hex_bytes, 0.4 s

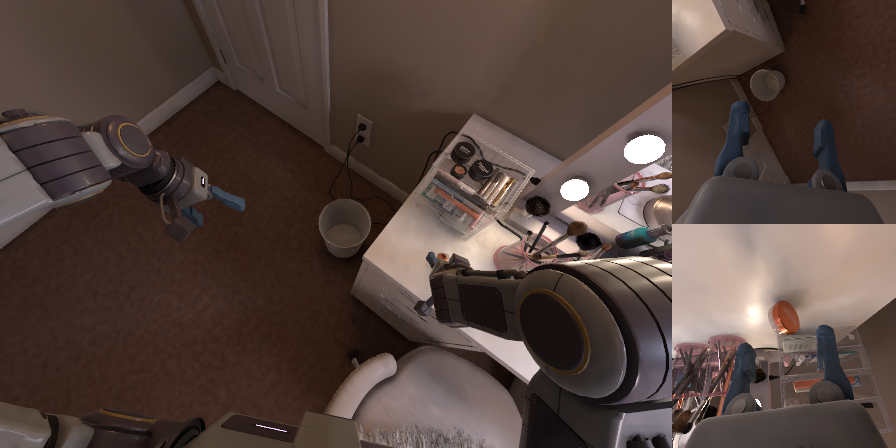R 256 608 134, 32 82 48, -88 6 48, 68. L -209 433 192, 30 95 -3, -94 29 -21, 72. Base. Camera 1413, 0 93 36, 100 0 0

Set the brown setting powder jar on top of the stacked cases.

7F4862810A0D803B15049800800800800800800000800800800
